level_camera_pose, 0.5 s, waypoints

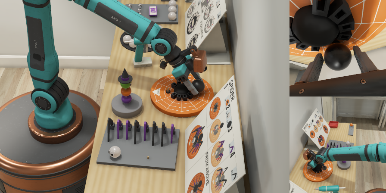R 174 1188 1446, 57 79 -21, 33 1 94, 65. Camera 2042, -2 65 76, 100 3 0
R544797612557579479533501594065

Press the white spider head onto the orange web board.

R543794612558579480533500594065
